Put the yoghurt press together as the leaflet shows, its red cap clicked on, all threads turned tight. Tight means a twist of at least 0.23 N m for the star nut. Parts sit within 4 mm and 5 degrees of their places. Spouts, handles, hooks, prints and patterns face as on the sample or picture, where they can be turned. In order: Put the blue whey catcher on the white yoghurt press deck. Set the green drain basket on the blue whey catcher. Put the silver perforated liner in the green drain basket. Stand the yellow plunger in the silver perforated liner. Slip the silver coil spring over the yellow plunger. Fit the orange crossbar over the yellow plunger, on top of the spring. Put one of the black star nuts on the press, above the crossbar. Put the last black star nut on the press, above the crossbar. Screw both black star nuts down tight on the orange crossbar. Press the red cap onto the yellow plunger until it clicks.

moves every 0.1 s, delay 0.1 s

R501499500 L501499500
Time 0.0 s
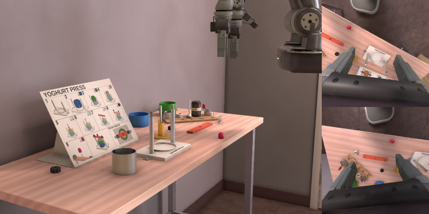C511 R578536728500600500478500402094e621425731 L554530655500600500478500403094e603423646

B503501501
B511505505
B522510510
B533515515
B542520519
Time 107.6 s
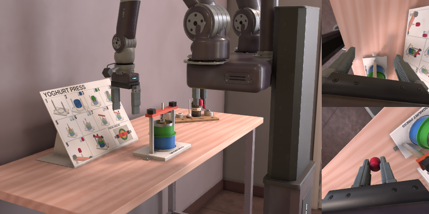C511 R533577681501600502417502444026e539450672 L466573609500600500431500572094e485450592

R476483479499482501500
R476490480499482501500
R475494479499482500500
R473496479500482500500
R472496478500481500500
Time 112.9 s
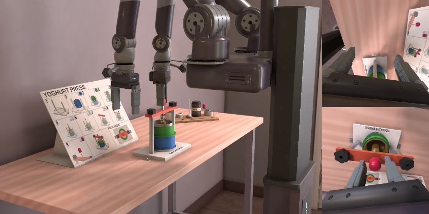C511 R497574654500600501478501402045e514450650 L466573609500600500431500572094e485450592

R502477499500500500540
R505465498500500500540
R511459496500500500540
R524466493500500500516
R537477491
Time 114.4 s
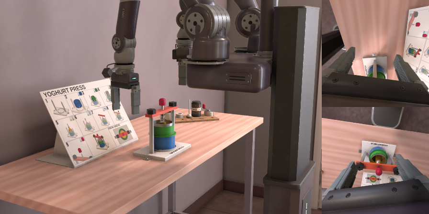C511 R519554649500600501478501402094e537429645 L466573609500600500431500572094e485450592

hold
hold
hold
hold
hold
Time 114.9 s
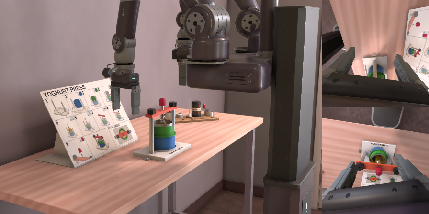C511 R519554649500600501478501402094e537430645 L466573609500600500431500572094e485450592

done
